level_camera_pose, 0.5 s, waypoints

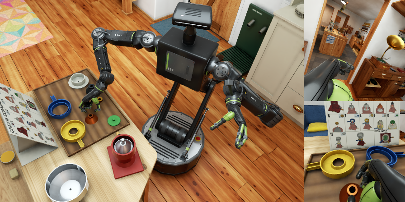R -307 1142 873, 5 84 -55, -100 0 -9, 25, tips 17 19 106, 17 74 108, 7 43 74, -10 41 66, -21 39 60. L 312 823 531, -63 41 -66, -64 20 74, 96, tips 15 12 123, 21 -106 124, 4 -106 125, -13 -107 122, -28 -104 102. Base. Camera 1965, 3 76 65, 100 -3 0
R423786468505584445400500491025t500500500i500500500m500500500r500500500l500500500 L578706383437541434436520574096t500500500i500500500m500500500r500500500l500500500 B500500500

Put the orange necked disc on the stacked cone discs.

R423786468505584445400500490025m500500499r500499500l500500499
